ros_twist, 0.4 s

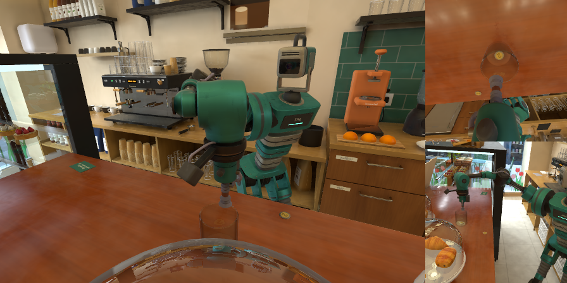R 478 -462 99, 0 0 -100, -64 -77 0, 40. Camera 783 -589 345, -88 31 -35, 33 94 -2

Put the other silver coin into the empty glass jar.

twist: {linear: {x: -0.036, y: 0.203, z: 0.004}, angular: {x: 0.00, y: 0.00, z: 0.00}}
gripper: {position: 0.040}
